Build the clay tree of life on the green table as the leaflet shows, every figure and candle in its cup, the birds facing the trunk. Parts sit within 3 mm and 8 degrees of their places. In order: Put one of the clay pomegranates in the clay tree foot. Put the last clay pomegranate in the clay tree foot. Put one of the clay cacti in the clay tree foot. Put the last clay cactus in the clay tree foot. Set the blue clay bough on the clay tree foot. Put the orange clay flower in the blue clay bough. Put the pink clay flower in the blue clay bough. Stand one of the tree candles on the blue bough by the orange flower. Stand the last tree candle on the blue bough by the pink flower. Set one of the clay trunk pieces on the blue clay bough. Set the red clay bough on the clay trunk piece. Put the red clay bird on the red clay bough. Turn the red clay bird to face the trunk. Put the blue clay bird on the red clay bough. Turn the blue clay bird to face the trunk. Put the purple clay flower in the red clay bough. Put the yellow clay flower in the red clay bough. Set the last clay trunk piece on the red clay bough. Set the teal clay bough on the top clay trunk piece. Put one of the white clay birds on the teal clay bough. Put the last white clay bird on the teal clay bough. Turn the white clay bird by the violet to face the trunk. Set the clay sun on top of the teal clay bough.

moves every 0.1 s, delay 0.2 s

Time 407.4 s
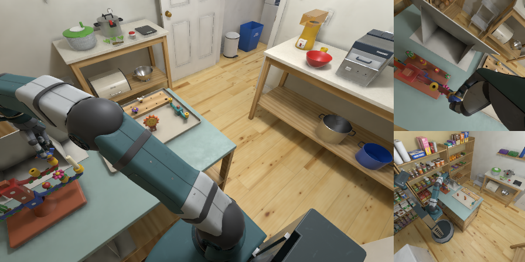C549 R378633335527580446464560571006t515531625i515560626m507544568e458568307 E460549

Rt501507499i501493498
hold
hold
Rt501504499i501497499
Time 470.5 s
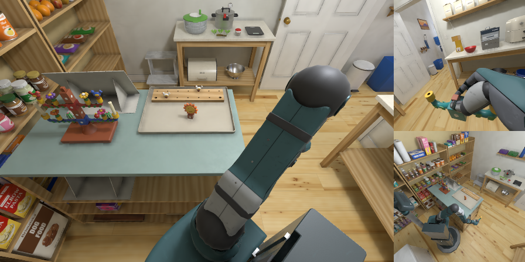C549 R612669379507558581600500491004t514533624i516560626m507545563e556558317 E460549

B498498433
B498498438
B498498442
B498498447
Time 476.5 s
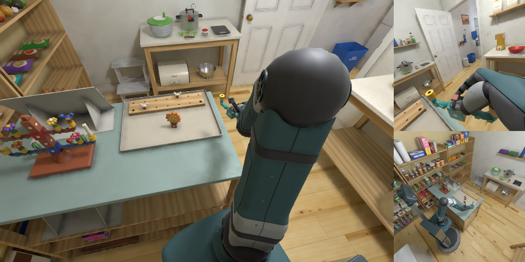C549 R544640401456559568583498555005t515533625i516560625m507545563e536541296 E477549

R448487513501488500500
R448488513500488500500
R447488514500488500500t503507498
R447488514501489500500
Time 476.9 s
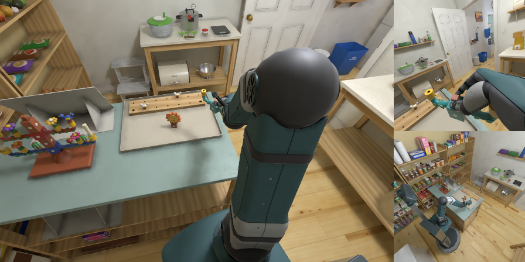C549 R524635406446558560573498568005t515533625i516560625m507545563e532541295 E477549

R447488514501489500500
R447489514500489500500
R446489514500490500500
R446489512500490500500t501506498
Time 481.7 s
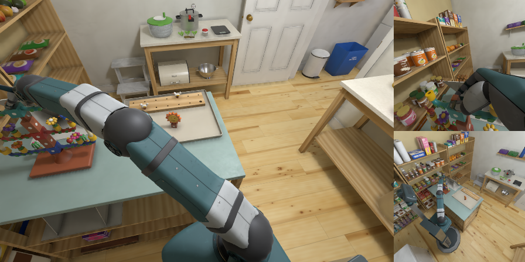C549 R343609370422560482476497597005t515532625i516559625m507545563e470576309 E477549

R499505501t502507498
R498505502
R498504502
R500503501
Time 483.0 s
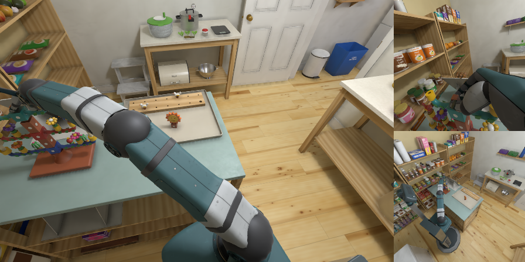C549 R343614371423560481476500597004t515533624i516559625m507545563e469578309 E477549

hold
hold
hold
Rt501503499i501496499
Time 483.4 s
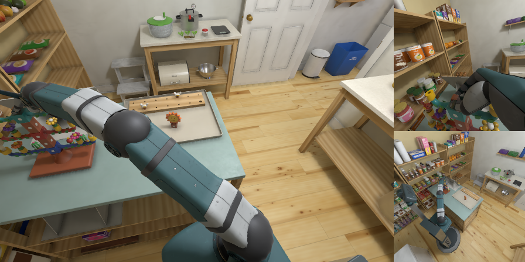C549 R343616371423560481476500597004t515533624i516559625m507545563e469578309 E477549

Rt500501500i500500501
Rt500498500i500502500
Rt500496500i499504500
R500500500t500489500i499511499m500500502
Rt500485499i499516499m500501504
Rt500489500i500513500m500499506
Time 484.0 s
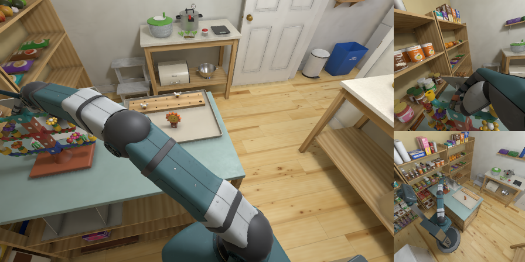C549 R343616371422560481477500597007t515531625i516561626m507545563e469578309 E477549

Ri500507500m499500506
Rm499499505
Rm500499505
R500495500
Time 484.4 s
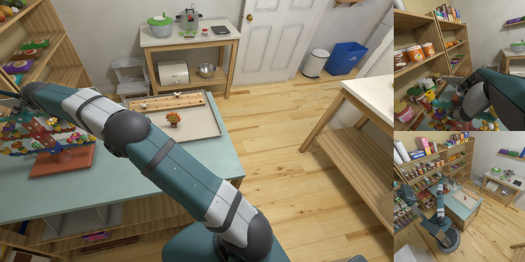C549 R343616371423560481476500597028t515517624i515576625m506545570e469579309 E477549

R500486500
R502476501m500500501
R506468502
R517472508501501499500
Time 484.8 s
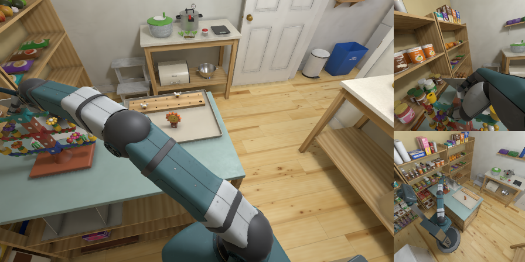C549 R343612371423560481476500597028t515517625i515577625m507544574e469578309 E477549

R533485516502503499500
R545499521502504499500
R549509521502505498500
R548515522502505498500
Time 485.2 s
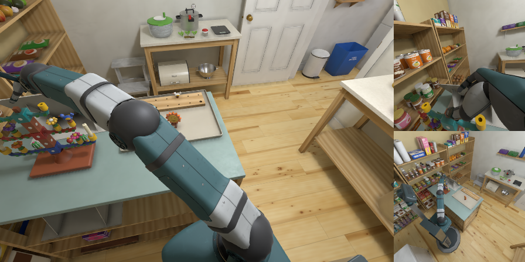C549 R353603376422561485480498598028t515517625i515577625m506544574e474571309 E477549

R547518522503505498500
R547519522502505498500
R547519522502505498500
R547519522502505498500
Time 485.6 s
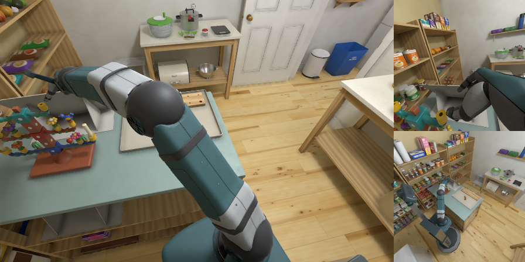C549 R370608384423563492486495599028t515517625i515577625m506544574e486560308 E477549

R546519522502506497500
R547519522502506497500
R547520522502506498500
R547519522502506498500
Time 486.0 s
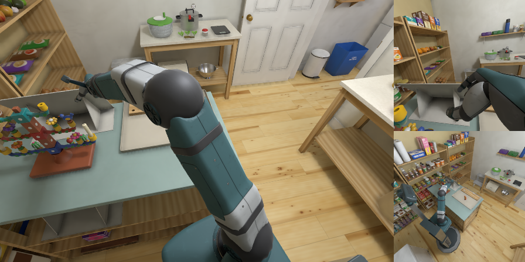C549 R390616393424565500494492599028t515517625i515577625m506544574e494555308 E477549

R546519522502506497500
R547519522502506497500
R547519522502507498500
R547519523502507498500
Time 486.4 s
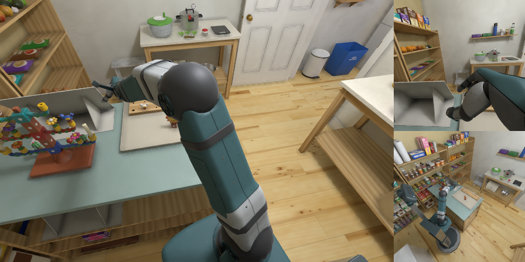C549 R412626403427568510503489599028t515517625i515577625m506544574e500553310 E477549

R547520523501507497500
R548520522501507497500
R548519522502507497500
R547520522502507497500
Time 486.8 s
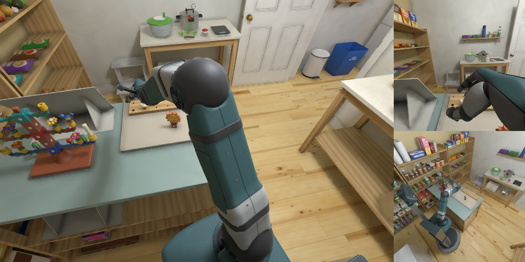C549 R431634413431570519513486598028t515517625i515577625m506544574e505553314 E477549

R547520522501507498500
R546521521501507498500
R543520520502507497500
R536520517501505498500
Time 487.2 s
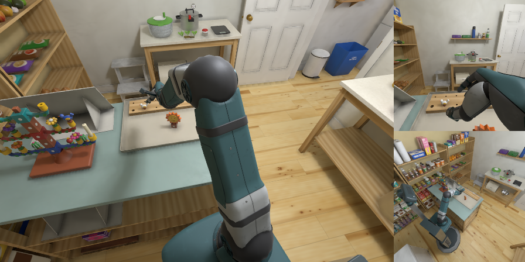C549 R451643422436572527522483596028t515517625i515577625m506544574e509555319 E477549

R527521512500504498500
R517518508
R508514504501501500500
R503508501
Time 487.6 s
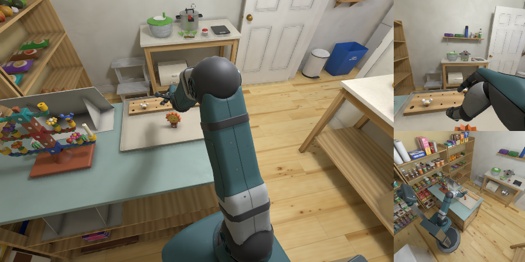C549 R464651428440573532528481594028t515517625i515577625m506544574e512558325 E477549

R501504500500500500500
hold
hold
hold
B499500506
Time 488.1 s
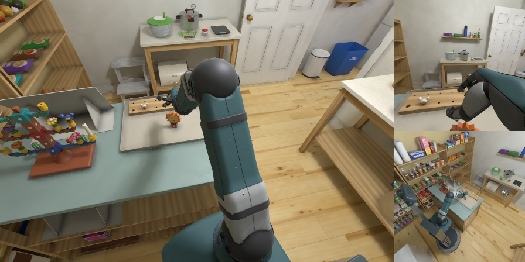C549 R465654429440573533529481594028t515517625i515577625m506544574e512560327 E477549

B496500516
B493500527
R499499498 B490500538
B488499549
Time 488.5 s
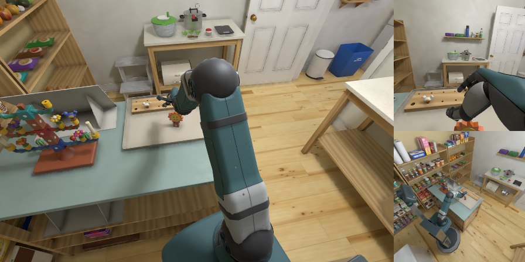C549 R465654429440573533529481594028t515517625i515577625m506544574e513560327 E477549

B485499558
B483499564
R500499499 B482499570
B481499576
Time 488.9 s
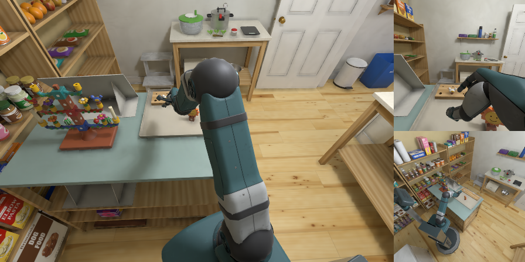C549 R465654429440573533529481594028t515517625i515577625m506544574e513560328 E477549

R499500500 B480499579
B479498581
B479498581
B480498578
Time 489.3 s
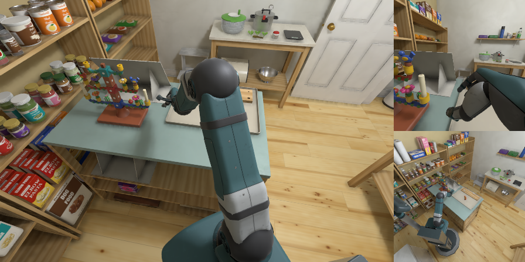C549 R465654429440573533528481594028t515517625i515577625m506544574e514560329 E477549

B481499573
B482499569
B483499563
B486499556
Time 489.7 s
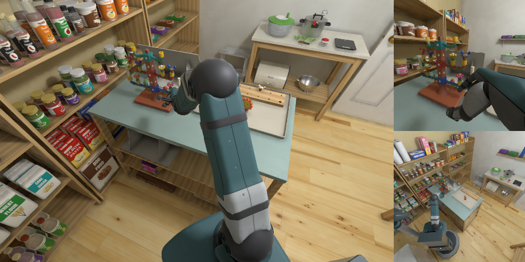C549 R465654429440573533529481594028t515517625i515577625m506544574e513560328 E477549

B488499546
R501501501 B491499536
B494500524
B497500513
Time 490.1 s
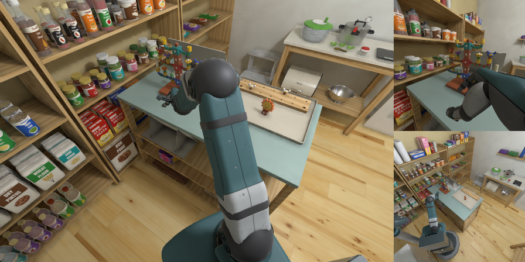C549 R465654429440573533529481594028t515517625i515577625m506544574e513560328 E477549

R501500502 B500500501
R501500501 B504500489
B509500476
R500501501 B513499463
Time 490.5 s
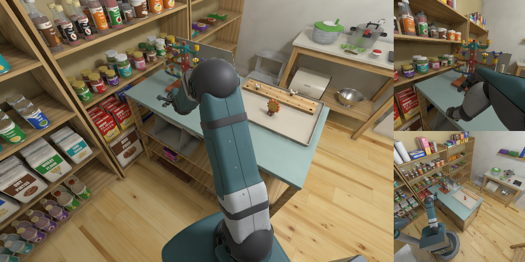C549 R465654429440573533529481594028t515517625i515577625m506544574e512560327 E477549

R501501501 B517499452
R501500501 B521499443
R501500501 B524498435
B526498428
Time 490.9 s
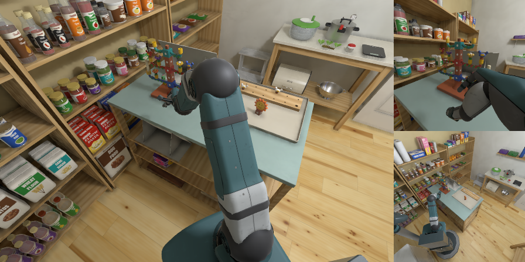C549 R466654429440573533529481594028t515517625i515577625m506544574e511560326 E477549

B528498425
R501499500500500500500 B529498423
B528498423
B527498425
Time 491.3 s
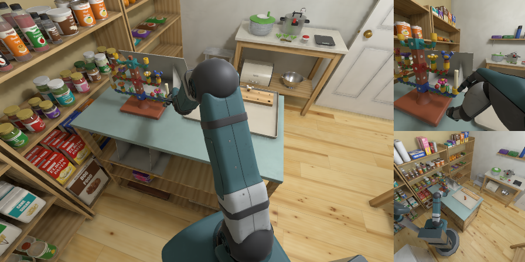C549 R466654429440573533529481594028t515517625i515577625m506544574e511560325 E477549

B525498430
B523498437
B520498446
R500500499 B516499456
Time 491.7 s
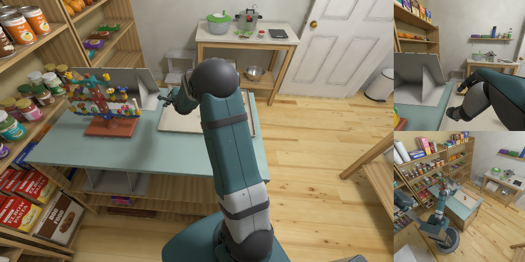C549 R466654429440573533529481594028t515517625i515577625m506544574e511560325 E477549

B511499468
R500499499 B507499479
R500499499
R499499499
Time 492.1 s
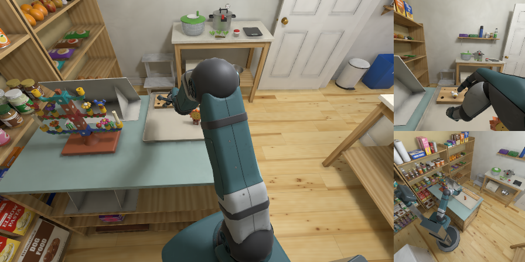C549 R466655429440573533529481594028t515517625i515577625m506544574e512560327 E477549

R499500499500500500500
hold
hold
hold
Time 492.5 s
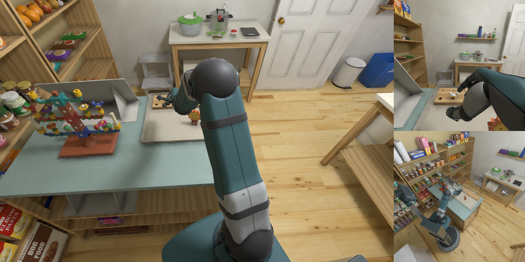C549 R465654429440573533529481594028t515517625i515577625m506544574e512560327 E477549

hold
hold
R501501501 B500500500
R507503507500502500500
R514506515500503500500
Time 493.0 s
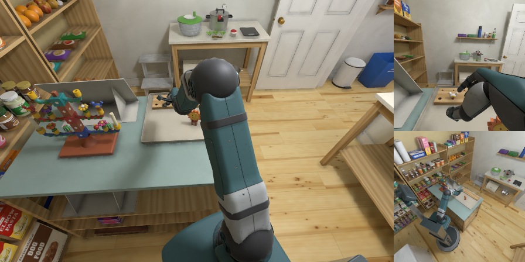C549 R465654429440573533529481594028t515517625i515577625m506544574e512560327 E477549

R521509524500505500500
R527512529500506500500
R532514533500506500500
R533514535500507500500
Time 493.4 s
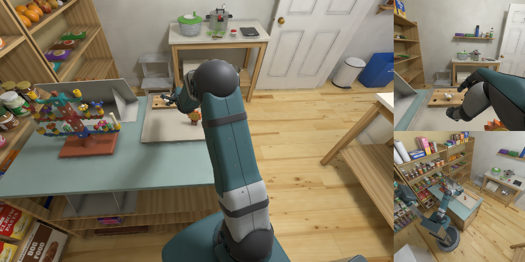C549 R470657435441573535532481593028t515517625i515577625m506544574e513563331 E477549

R534514536500507500500
R535514536501506500500
R536515536501506500500
R536515536500506500500
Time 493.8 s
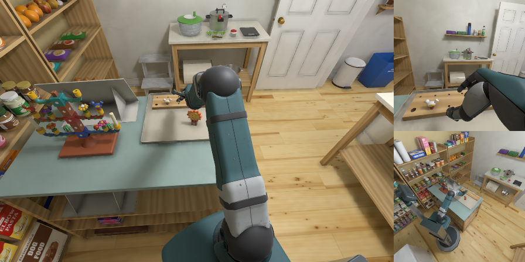C549 R483663450445573540541482589028t515517625i515577625m506544574e517571339 E477549

R535515536500506500500
R535514536501506500500
R534514535501505500500
R533514533500505500500
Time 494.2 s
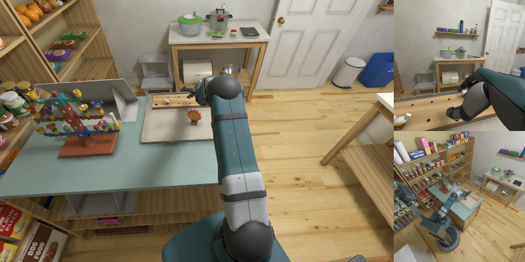C549 R497669465449573545549482585028t515517625i515577625m506544574e522583348 E477549

R529512528500504500500
R523510522501503500500
R517508515501502500500
R511506510501502500500
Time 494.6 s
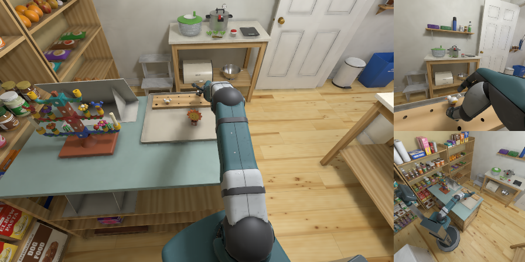C549 R510675479452573548554482582028t515517625i515577625m506544574e527597354 E477549

R507504506
R504505503
R502504501
hold
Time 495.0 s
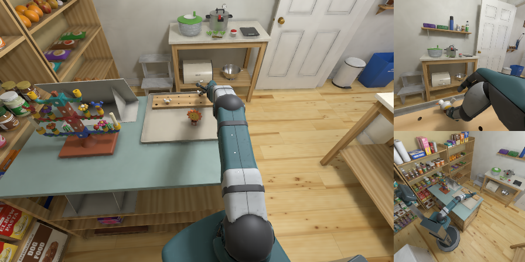C549 R515678484453573550556481580028t515517625i515577625m506544574e529604356 E477549

R500501499
hold
R500500500
hold
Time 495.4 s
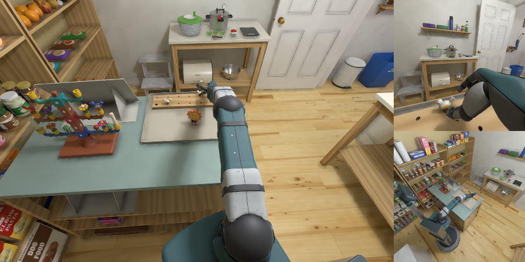C549 R515679484453573550557481580028t515517625i515577625m506544574e529605357 E477549

hold
R496505504
R492511508500499500500
R490515511
R490515511500499500500
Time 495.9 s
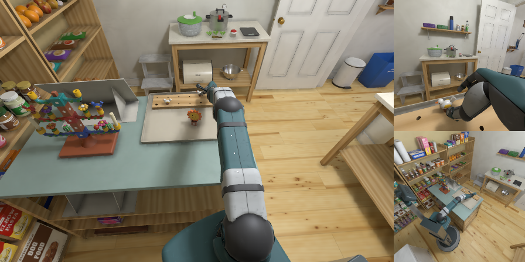C549 R515680485453573550556481580028t515517625i515577625m506544574e528607357 E477549

R491513509500499500500
R493510507
R496507505
R498505503
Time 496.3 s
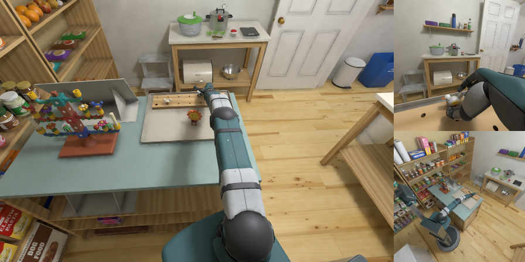C549 R510687489452573549555481582028t515517625i515577625m506544574e527619358 E477549

R499502501
R499501500500500500500
hold
hold
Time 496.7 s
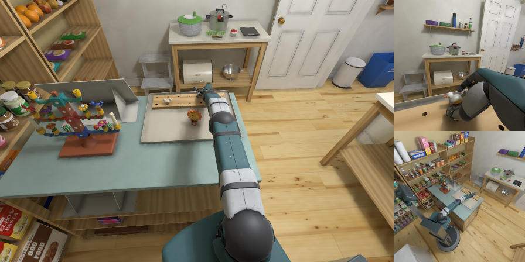C549 R509688490452573549555481582028t515517625i515577625m506544574e526624358 E477549

Rt500506500i500495500
hold
Ri500495500
Rt500505500i500495500
Rt500504500i500495500
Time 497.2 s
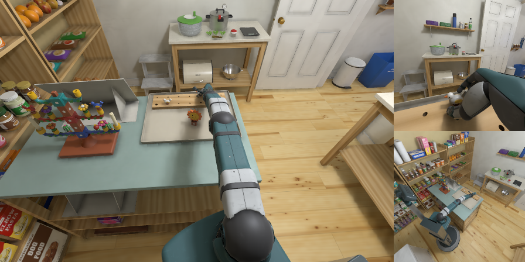C549 R509688490452573549555481582023t515521625i515573625m506544574e526624358 E477549

Rt500504500i500495500
Rt500505500i500494500
Rt500505500i500494500
Rt499505500i500494500
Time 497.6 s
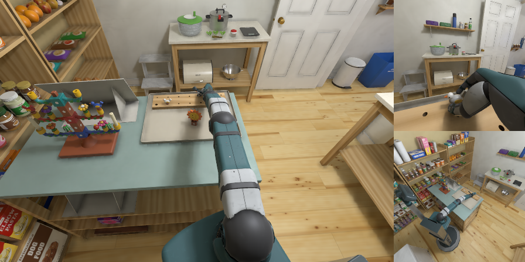C549 R509688490452573549555481582015t515525625i515568626m506544574e526624358 E477549

Rt500505500i501494500
Rt500502499i500497499
Rt501506498i501494498m500500498
R500499500t501507497i501493497m500500497
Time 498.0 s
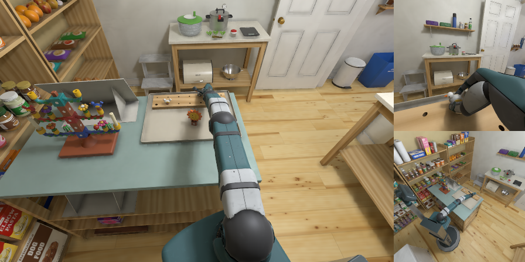C549 R509688490452573549555481582009t515529625i515563626m506544574e526624358 E477549

R500493500t501509498i501492498
R501485499m500500497
R502478497m500500497
R504473493t500508498m500500497
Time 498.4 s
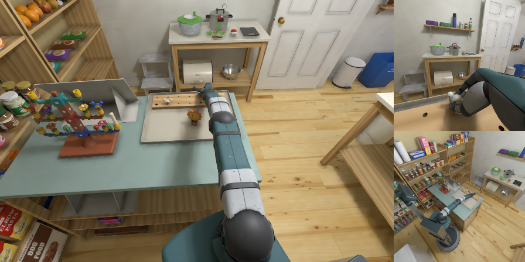C549 R509688490452573549555481582007t516530624i516561625m506544572e526623358 E477549

R509471484500501500500
R515472474500502500500m500500497
R520472466500502500500
R522473461499503500500
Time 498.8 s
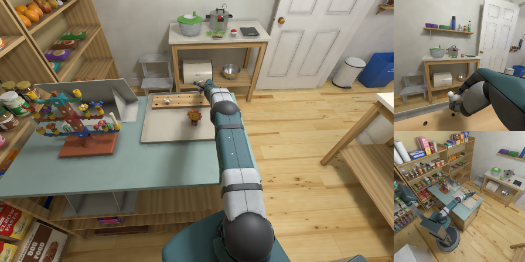C549 R511677487452573550555481581007t516530624i515562626m507544569e527608357 E477549

R524474459499503500500m500500497
R524475458499503500500
R524476458499504500500
R525476457499504500500
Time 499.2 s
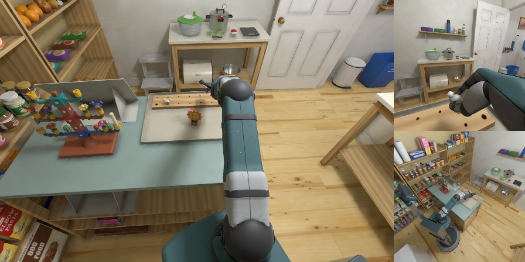C549 R520667474454572552558481579007t516531624i515562626m507544567e531584349 E477549

R525476457499504500500
R525476458499504500500
R524477458499504500500
R525477458500505500500
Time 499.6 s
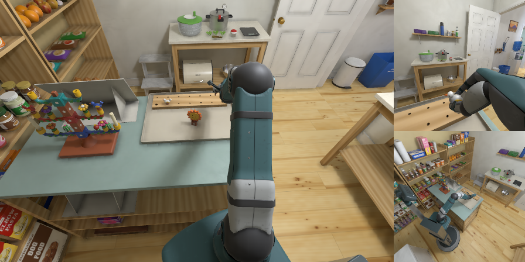C549 R532655453458572554563481575007t516531624i515562626m507544564e535566336 E477549

R525476457500505500500
R526476458499505500500
R525476458499505500500
R525477458499506500500
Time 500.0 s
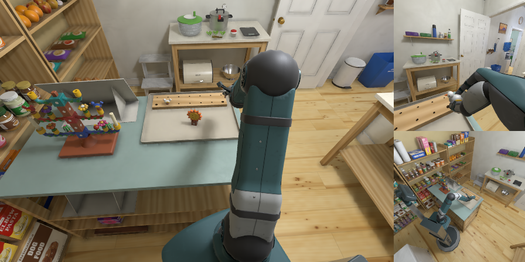C549 R541646438461572557568481571007t516531624i515562626m507544564e538553321 E477549

R526476457499506500500
R526476457499507500500
R526476458499507500500
R526476458500507499500
